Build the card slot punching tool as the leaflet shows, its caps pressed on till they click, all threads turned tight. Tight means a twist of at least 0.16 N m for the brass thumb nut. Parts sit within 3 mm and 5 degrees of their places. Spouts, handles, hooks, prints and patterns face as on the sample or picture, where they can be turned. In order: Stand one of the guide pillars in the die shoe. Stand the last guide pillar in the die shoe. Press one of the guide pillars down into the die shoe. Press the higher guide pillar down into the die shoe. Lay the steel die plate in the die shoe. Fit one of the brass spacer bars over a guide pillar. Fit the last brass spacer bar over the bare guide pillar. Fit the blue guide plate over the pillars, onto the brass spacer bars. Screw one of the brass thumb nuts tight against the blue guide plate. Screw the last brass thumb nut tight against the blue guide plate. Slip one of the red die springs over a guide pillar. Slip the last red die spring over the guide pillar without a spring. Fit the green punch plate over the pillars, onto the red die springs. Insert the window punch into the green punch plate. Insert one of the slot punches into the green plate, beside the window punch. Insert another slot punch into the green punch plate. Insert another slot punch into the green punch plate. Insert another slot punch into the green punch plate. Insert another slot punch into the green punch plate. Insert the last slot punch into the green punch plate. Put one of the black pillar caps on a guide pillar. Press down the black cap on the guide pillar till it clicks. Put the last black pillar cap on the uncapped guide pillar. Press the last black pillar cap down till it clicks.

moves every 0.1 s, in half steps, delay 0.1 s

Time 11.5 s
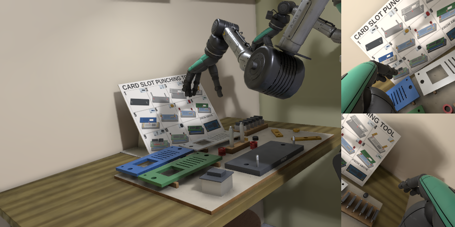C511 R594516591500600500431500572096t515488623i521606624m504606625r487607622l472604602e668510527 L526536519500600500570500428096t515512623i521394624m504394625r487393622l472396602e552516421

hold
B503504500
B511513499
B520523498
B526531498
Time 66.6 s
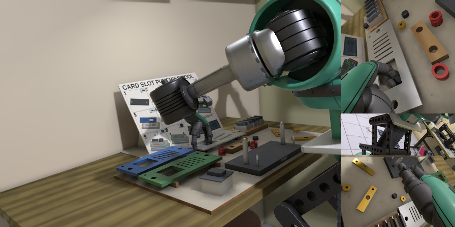C511 R594543593500600499490499401029t556604574i527643597m505653602r482642601l460623585e648500559 L520586537491599490437487423058t515490624i524417625m506416625r490460566l479461559e500529442

L500502500501500498500t500498500i500502500m500502500
L500506500t500493500i499504500
L498506499t500497500i500503500
L498502499499500502500t500495500i500505500m500505500
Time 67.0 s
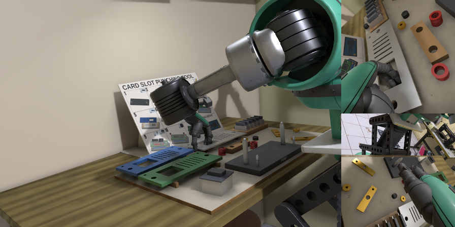C511 R594543593500600499490499401029t556604574i527643597m505653602r482642601l460623585e648500559 L520587537492599490437488423054t515487624i524419625m506418625r490460566l479461559e500529442

L497502498t500501500
L497500498495500504500t500501500i500505500m500504500
L497494500488500509500i500504500m500504500
L500486503481500516500i500504500m500504500
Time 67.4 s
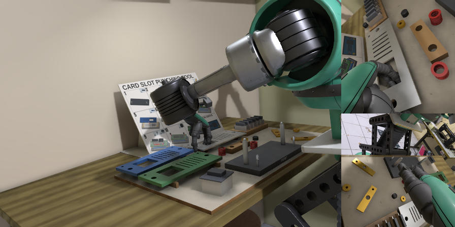C511 R594543593500600499490499401029t556604574i527643597m505653602r482642601l460623585e648500559 L520587537491599489438486423048t515486624i524423625m506422625r490460566l479461559e500529442

L501480506477500521500i500499500m500504500
L504476505476500519500t500491499i499503500m500503499r500500499
L505478504476500519500t502476496i499510498m500509497r500500497l501499498
L503482502479500519500t503462489i498519496m500517494l501500497
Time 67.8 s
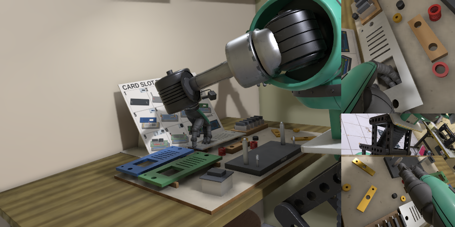C511 R594543594500600499490499401029t556604574i527643597m505653602r482642601l460623585e648500559 L520583537477593471441463428042t515482624i524425625m506425625r490460565l479461559e505522454

L502488501486500512500t504464486i498520495m499519493r500500497l501500497
L500492503492502507500t502478491i498515496m499514495l500500498
L503494502491502508500t501493497i499510497m500509496l500499500
L505492504485500514500t499511505i500502499m500502499r500500502l500500502
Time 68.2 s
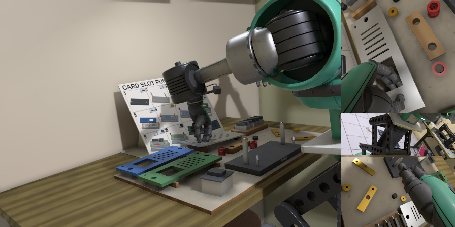C511 R594543594500600499490499401029t556604574i527643597m505653602r482642601l460623585e647500559 L519582537469587462445451432009t517455617i523431625m506431624r490460562l479461556e508520458

L505492504481500516500t498525508i501494501m501494501l500501502
L504494505481500516500t498524508i501496501m500497501r500500502l500501502
L504498505488500509500t499515504i501496501m500496501r500500502l500500502
Lt500499501m500501500
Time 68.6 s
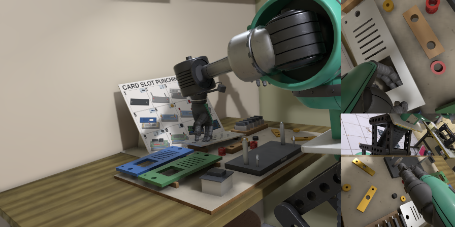C511 R594543593500600499490499401029t556604574i527643597m505653602r482642601l460623585e648500559 L520581537460578451451437440033t515475624i524426625m506427626r490460564l479461558e516517466

L502500501t501491499i499503500m500503499l500499500
L503502502502500501500t501484497i499507499m500507498r500499498l500499498
L505502504t502476492i498513497m500513496r500500497l501500497
L503502502t502477491i499514496m500513495r500500497l501500497
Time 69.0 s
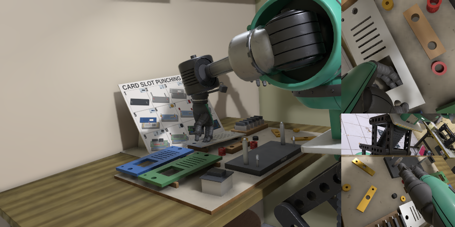C511 R594543593500600499490499401029t556604574i527643597m505653602r482642601l460623585e648500559 L520581538459576450452435441027t516470624i524427626m506428625r490460565l478460559e518517468

L502502501t503475488i498516495m499515494r500500497
L502502501t503477487i498517494m499516493r500500497l500500498
L503502502t503480489m499516492r500500497l500500498
L505502504t503480489i498522492m499521490r500500497l500499498
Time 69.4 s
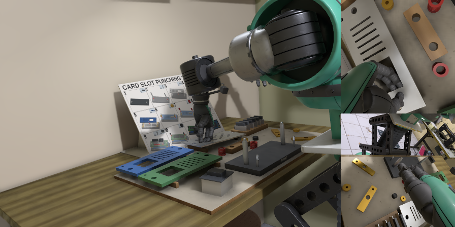C511 R594543593500600499490499401029t556604574i527643597m505653602r482642601l460623585e648500559 L520582538459576449452435441002t516451617i523433624m506433624r490460561l479461555e519518468

L506500505t503483491l500499498
L505500504i498522492m499521490r500499498l500499498
L502496501502500497500t503484492m500521489l500499498
L500490500505500496500
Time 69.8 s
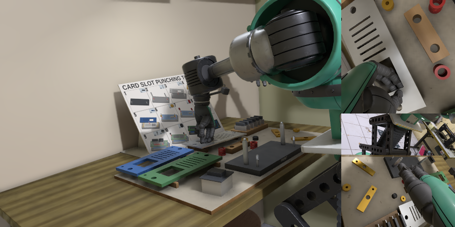C511 R594543593500600499490499401029t556604574i527643597m505653602r482642601l460623585e648500559 L521583539458575449453434441000t517449616i524434625m505434625r491460558l479459553e520518469

L500482500508500493500t502486493i497523491m500522488r499499499l500499499
L498476499509500492500
L500472497509500492500t501488494r499499499e470486483
L500470497508500493500t500489495r500499499
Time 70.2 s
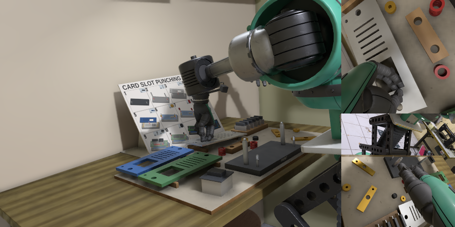C511 R594543593500600499490499401029t556604574i527643597m505653602r482642601l460623585e648500559 L521580539461578452451438439000t518447616i525433625m508433626r490458557l478458551e517517467

L500478500506502495500t500490496i495523491m497523487
L502486501t502485491i496519493m497519490r500499499
Lt503483491i498513496m497514494
L500502497t503485492i499511496m498509497
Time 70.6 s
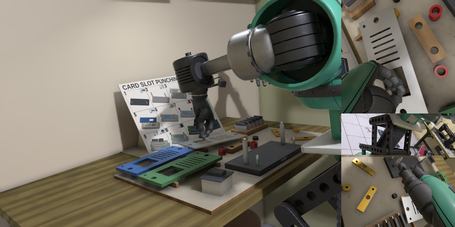C511 R594543593500600499490499401029t556604574i527643597m505653602r482642601l460623585e648500559 L521576539463581455448442437000t517448617i522443623m508444621r490458556l478458551e514515465

Lt498518508i501496502m500495504r500503510l501503509
Lt498523508i500495502m500492504r500502508l501502506
L502500501505498496500t498525506i500492501m500489503
L502502501510496493500r500500502l500500502
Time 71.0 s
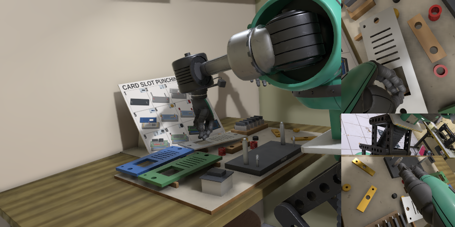C511 R594543593500600499490499401029t556604574i527643597m505653602r482642601l460623585e648500559 L521576539463581455448442437002t516458622i524440625m506441624r490460563l479461557e513515465

L502502501518496486500t500507500i500496500r500500502
L503504502523494482500r500500502
L503504502525492479500l500500501
L503504502529492477500
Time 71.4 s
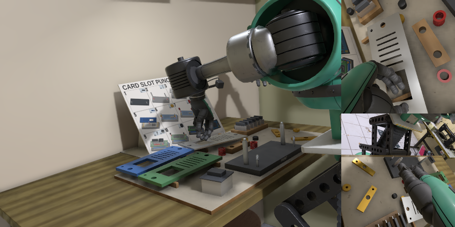C511 R594543593500600499490499401029t556604574i527643597m505653602r482642601l460623585e648500559 L522577540472589464446455429024t515472624i524434625m506434625r490460565l479461559e508518459

L505504504531492478500
L505506504530494480500
L503506502527494480500
L503508502526494482500
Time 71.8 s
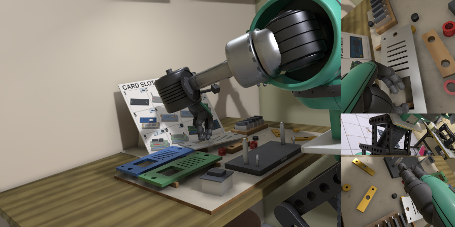C511 R594543593500600499490499401029t556604574i527643597m505653602r482642601l460623585e648500559 L524579542490599486444483419024t515473624i524434625m506434625r490460566l478461560e501526446

L503512502521494485500
L503518500514496491500
L503522500508498496500
L506522499
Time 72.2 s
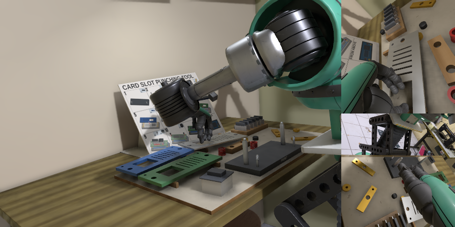C511 R594543593500600499490499401029t556604574i527643597m505653602r482642601l460623585e648500559 L525581543499600499447498415024t515473624i524434625m506434625r490460566l478461560e500530441

L510516500
L514508501500498500500e499498502
L514506501500494500500e499496502
L512504501500494500500
